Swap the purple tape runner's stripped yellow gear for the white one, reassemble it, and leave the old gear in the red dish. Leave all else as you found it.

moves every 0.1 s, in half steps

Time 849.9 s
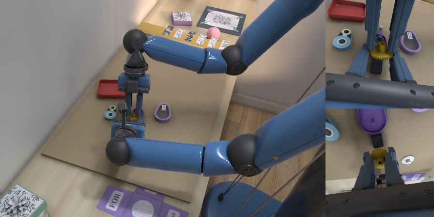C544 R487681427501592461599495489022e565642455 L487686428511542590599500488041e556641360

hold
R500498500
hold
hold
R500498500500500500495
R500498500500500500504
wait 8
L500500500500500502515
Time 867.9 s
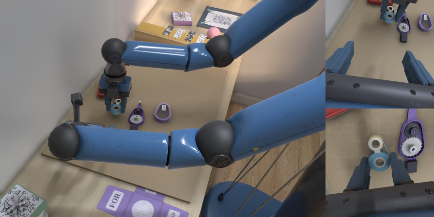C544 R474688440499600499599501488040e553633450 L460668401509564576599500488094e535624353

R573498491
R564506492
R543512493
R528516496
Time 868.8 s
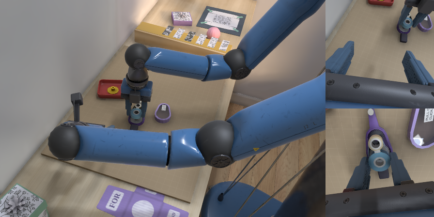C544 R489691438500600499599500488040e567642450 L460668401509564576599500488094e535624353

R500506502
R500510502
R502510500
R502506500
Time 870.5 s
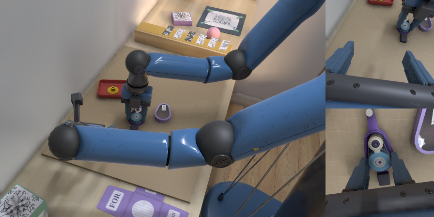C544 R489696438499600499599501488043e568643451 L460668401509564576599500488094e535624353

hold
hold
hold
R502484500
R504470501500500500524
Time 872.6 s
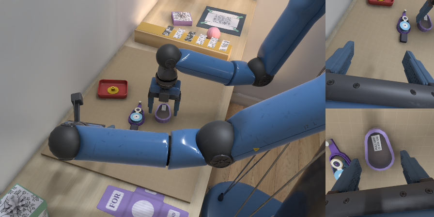C544 R512693443500600500599500488076e589651454 L460668401509564576599500488094e535624353

R502522500
R500524500
R500520500
R500514500
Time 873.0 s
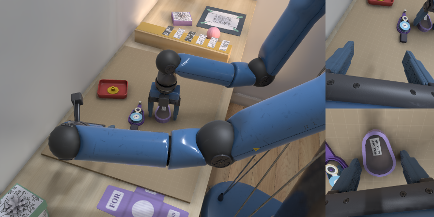C544 R512698443500600500599500488076e590652454 L460668401509564576599500488094e535624353

R500506500
hold
R500500500500502500470
hold
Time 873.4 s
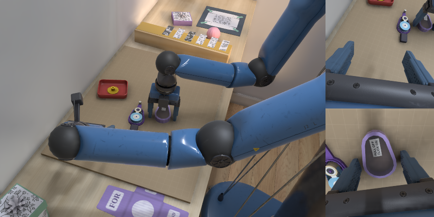C544 R512698443500600500599500487076e590652454 L460668401509564576599500488094e535624353

hold
hold
hold
hold
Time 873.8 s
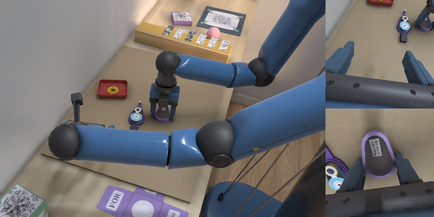C544 R512698443500600500599500487056e590652454 L460668401509564576599500488094e535624353

hold
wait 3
R502478500
R498460498
R483460497
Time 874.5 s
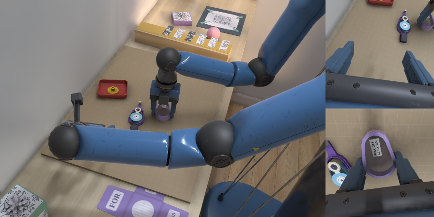C544 R512695443500600500599500487056e589651454 L460668401509564576599500488094e535624353

R465468493
R442478489
R425488483
R425500483
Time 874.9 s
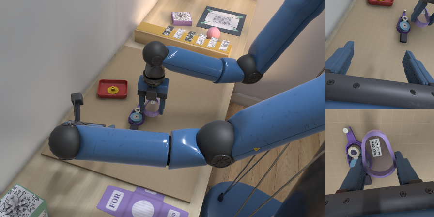C544 R500689440501600500599499487056e576647452 L460668401509564576599500488094e535624353

R439508487
R458512492500498502500
R475512496
R490508498
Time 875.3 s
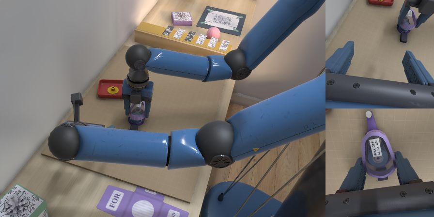C544 R489692438500600500599500488056e567643450 L460668401509564576599500488094e535624353

hold
hold
hold
R500508500
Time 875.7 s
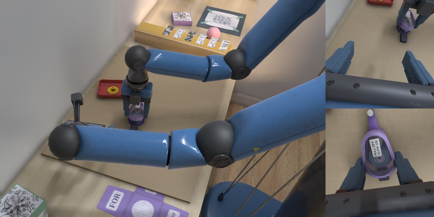C544 R489692438500600500599500488056e567643450 L460668401509564576599500488094e535624353

R500516502
R500516502
R500512500
R500510500
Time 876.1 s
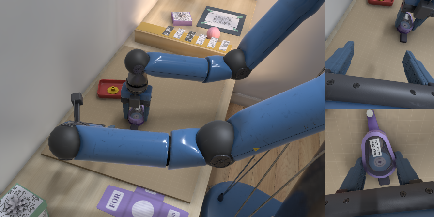C544 R489696438500600500599500488056e567643450 L460668401509564576599500488094e535624353

R500508500
R502508500498502500500
R502510500496502501500
R502516500
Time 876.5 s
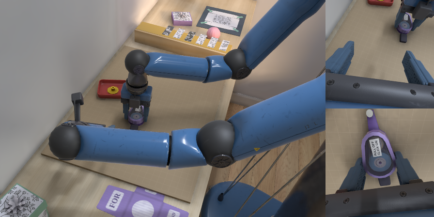C544 R489696438500600499599500487056e567643451 L461668401509564576599500488094e535624353

R502522500496500501500
R502522500496500501500
hold
hold
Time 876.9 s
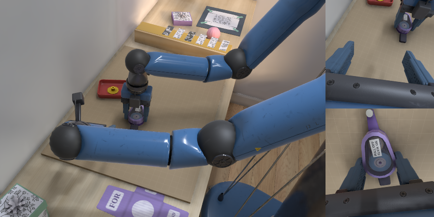C544 R489696438500600498599500487056e567642451 L461668401509564576599500488094e535624353

R502508500502500498500
R502498500506500499500
R502496500
hold
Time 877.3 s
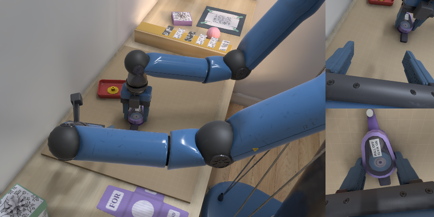C544 R489696438500600500599500487056e568643450 L460669401509564576599500488094e535624353

R502500500
R502504500
R500506500498500500500
R500510500496500499500
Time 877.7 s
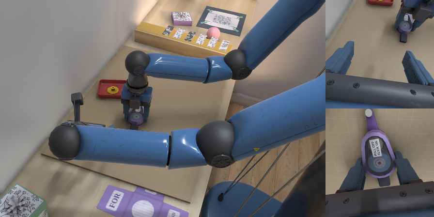C544 R489697438500600499599500487056e568643450 L460668401509564576599500488094e535624353

R500512500496500499500
R502516502496500501500
R502516502
hold
hold
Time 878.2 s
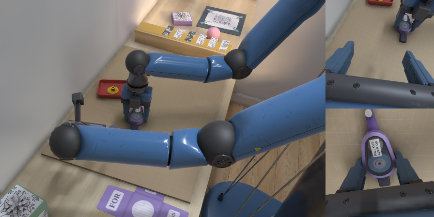C544 R489697438500600497599500487056e568643451 L461668400509564576599500488094e535624353

R500508500502500500500
R502498500506500499500
R502488500
R500476502
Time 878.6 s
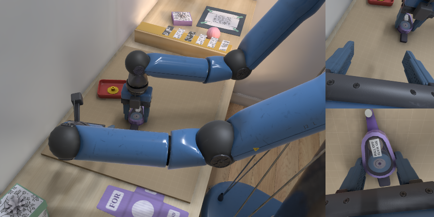C544 R489696438500600500599500487056e568643451 L460669401509564576599500488094e535624353

R500464500
R502460502500502500500
R503470518500510500500
R504484538500522500500
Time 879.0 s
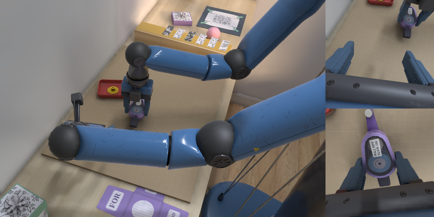C544 R489689439500600500599500486056e567643451 L460668401509564576599500488094e535624353

R507492558500536498500
R509494573500546500500
R511496583500550500500
R514496587500550500500
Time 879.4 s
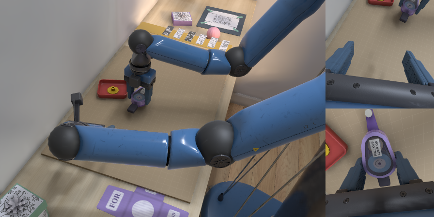C544 R491688455500600500588500453056e569644457 L460668401509564576599500488094e535624353

R514496587502550500500
R512498587502550500500
R512498587500548500500
R512500587500548500500
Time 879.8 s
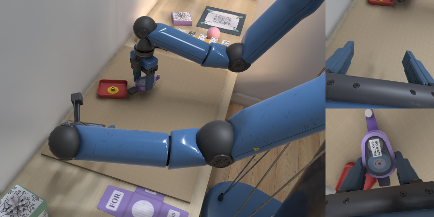C544 R494687475500600499564499423056e571644464 L460668401509564576599500488094e535624353

R512500589502550500500
R512500589502550500500
R512500587500550500500
R511502585500550500500
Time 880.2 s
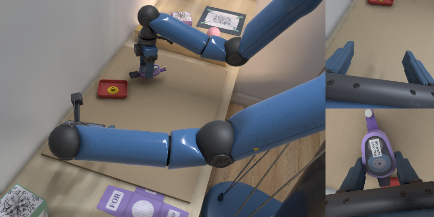C544 R496687495500600499529499404056e571643471 L460668401509564576599500488094e535624353

R510502579502550500500
R511504571502548500500
R507506556500538500500
R504508538500526500500
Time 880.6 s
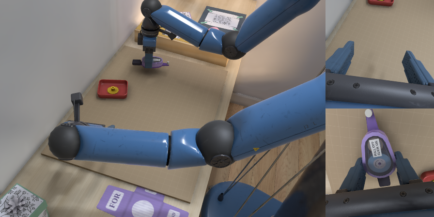C544 R498689511500600499494499400056e569641477 L460668401509564576599500488094e535624353

R503520518502514500500
R503530504
R502528498
R500522498
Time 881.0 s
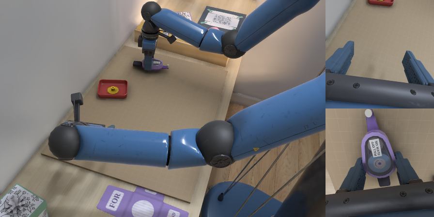C544 R498694513501600500488500401056e570641478 L460668401509564576599500488094e535624353

R500514500
R502510500500500500520
hold
hold
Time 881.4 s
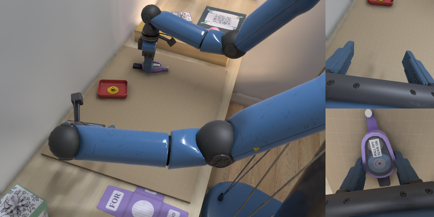C544 R498697513500600500488500401056e570641478 L460668401509564576599500488094e535624353

hold
hold
hold
hold
hold
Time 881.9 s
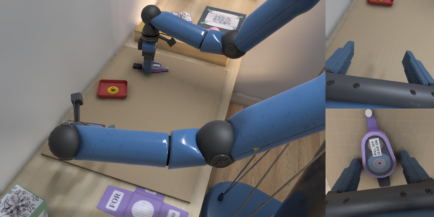C544 R498697513501600500488500401076e570641478 L460668401509564576599500488094e535624353

R500478500
R500456500500500500518
R500440500
R500432500
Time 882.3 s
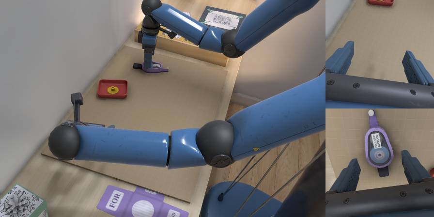C544 R498686513500600500488500401087e569641478 L460668401509564576599500488094e535624353

R500428500
R500432500
R500446500501500504500
R500460500503500506500
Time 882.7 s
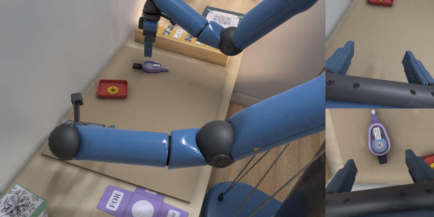C544 R498673513498600501488501401094e567640479 L460668401509564576599500488094e535624353

R500480500
R500494500
hold
hold
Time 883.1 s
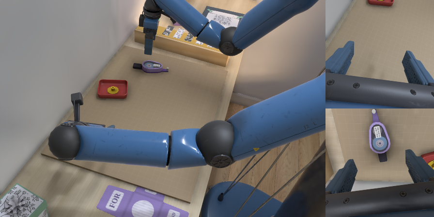C544 R498671513498600502488501401094e567640479 L460668401509564576599500488094e535624353

hold
hold
hold
hold
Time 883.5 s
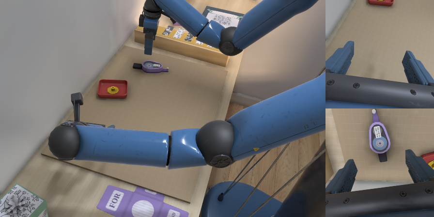C544 R498671513498600502488501401094e567640479 L460668401509564576599500488094e535624353

done
